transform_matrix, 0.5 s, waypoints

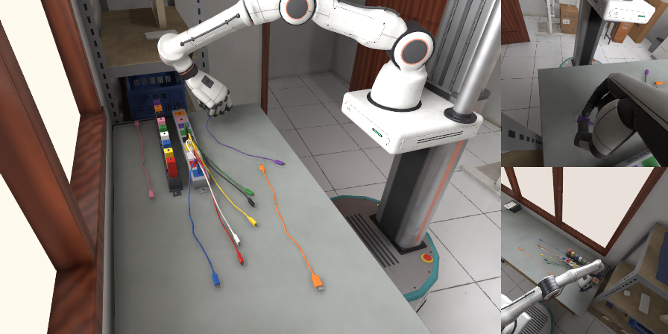R 596 -324 37, -4 -36 -93, -79 58 -19, 2, tips 24 49 156, 26 80 158, 9 64 89, -14 61 80, -31 60 72. Base. Camera 825 821 651, -25 -76 -61, -95 31 0
matrix: -0.612 -0.789 -0.044 0.596 -0.726 0.583 -0.364 -0.324 0.313 -0.191 -0.930 0.037; gripper: 0.002; thumb: 0.024 0.049 0.156; index: 0.026 0.080 0.158; middle: 0.009 0.064 0.089; ring: -0.014 0.061 0.080; little: -0.031 0.060 0.072
base: 0.000 0.000 0.000

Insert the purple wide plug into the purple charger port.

matrix: -0.645 -0.720 0.254 0.598 -0.759 0.565 -0.325 -0.310 0.090 -0.403 -0.911 0.048; gripper: 0.000; thumb: 0.027 0.066 0.147; index: 0.029 0.065 0.148; ring: -0.014 0.061 0.079
